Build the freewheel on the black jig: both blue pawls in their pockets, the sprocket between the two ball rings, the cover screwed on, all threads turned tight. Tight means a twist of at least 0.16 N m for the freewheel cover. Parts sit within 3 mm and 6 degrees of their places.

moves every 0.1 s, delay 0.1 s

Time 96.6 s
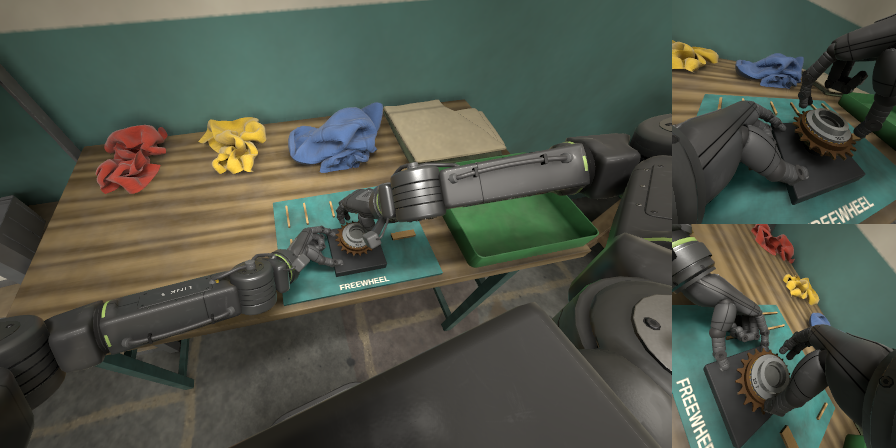C554 R510621334500600500433500574061t508499603i520572605m505572605r492533556l482533550e599559316 L499634330580557519523500403039t515496604i514426606m505463561r492466554l482467549e406592263 E477554

Rt503507501
hold
hold
R496500498
R491500497
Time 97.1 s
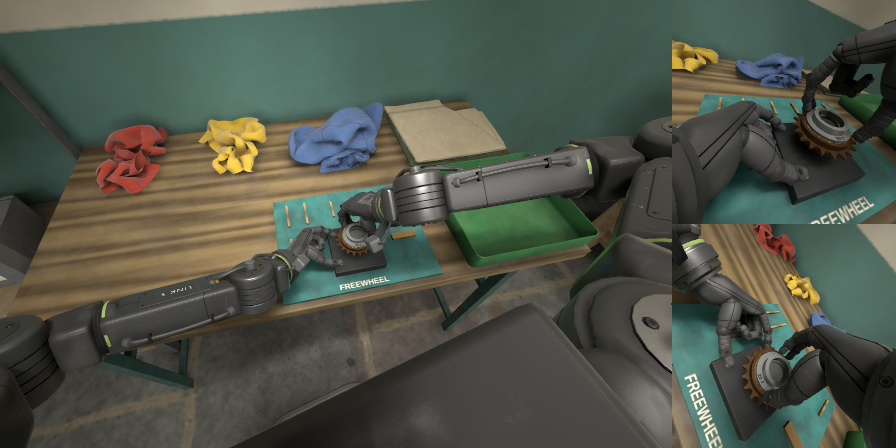C554 R511621333500600500433500574054t512505604i520572605m505572605r492533556l482533550e600559316 L499634330580557519523500403039t515496604i514426606m505463561r492466554l482467549e406592263 E477554

R484500498
R478500501
R475499508
R475499516e476499519
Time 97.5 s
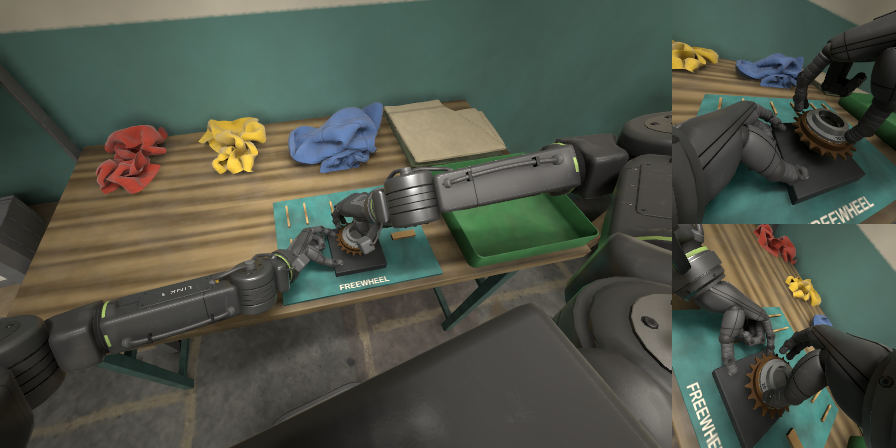C554 R506621333500600500433500574055t512505604i520572605m505572605r492533556l482533550e594560320 L499634330580557519523500403039t515496604i514426606m505463561r492466554l482467549e406592263 E477554

R483500524e484497513
R494500530t499507500e492495506
R509500532t495509500
R522500529t491509500
